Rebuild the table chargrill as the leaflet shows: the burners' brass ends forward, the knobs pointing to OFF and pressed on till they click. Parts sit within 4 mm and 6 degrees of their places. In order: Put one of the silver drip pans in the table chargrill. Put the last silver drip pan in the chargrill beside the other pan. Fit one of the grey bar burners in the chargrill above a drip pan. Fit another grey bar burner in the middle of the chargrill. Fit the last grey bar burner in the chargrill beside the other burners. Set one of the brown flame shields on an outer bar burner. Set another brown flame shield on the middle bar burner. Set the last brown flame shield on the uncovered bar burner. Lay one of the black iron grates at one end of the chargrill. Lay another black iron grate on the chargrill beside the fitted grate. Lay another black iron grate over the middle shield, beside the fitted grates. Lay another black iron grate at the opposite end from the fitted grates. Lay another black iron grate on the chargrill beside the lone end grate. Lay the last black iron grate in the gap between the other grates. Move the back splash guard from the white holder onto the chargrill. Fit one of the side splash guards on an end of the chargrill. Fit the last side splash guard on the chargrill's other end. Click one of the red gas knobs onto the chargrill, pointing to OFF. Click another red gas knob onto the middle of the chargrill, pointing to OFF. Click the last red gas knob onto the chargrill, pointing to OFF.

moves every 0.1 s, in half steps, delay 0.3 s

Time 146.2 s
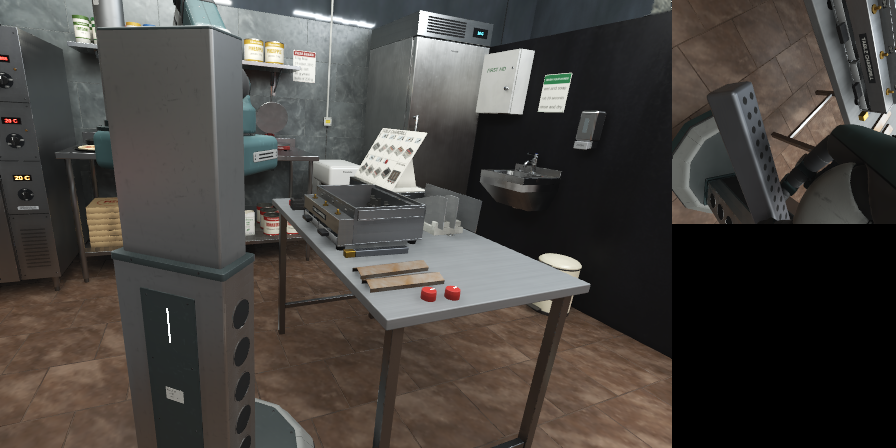C516 R379546554466571439586549509008t517530624i517563626m507545563e402431520

B567494421
B566494423
B563494425
B560495429
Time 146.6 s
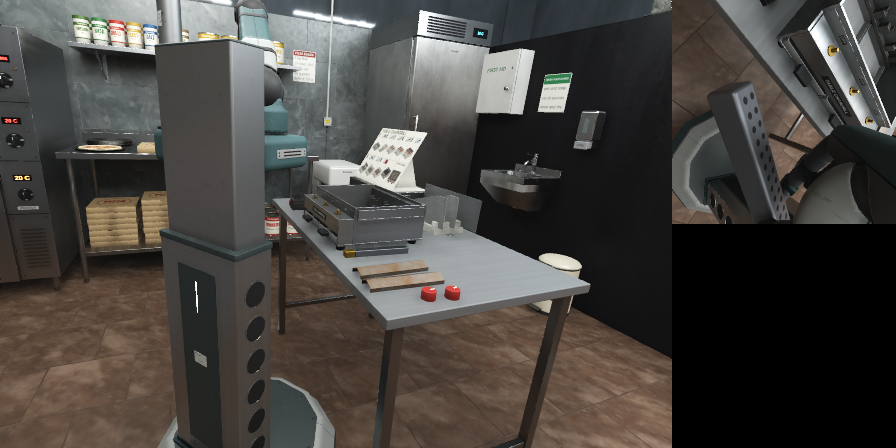C516 R419546590452571449586549487008t517530624i517563626m507545563e432431552

R500498498 B557495435
B554496437
B548496443
B542497450
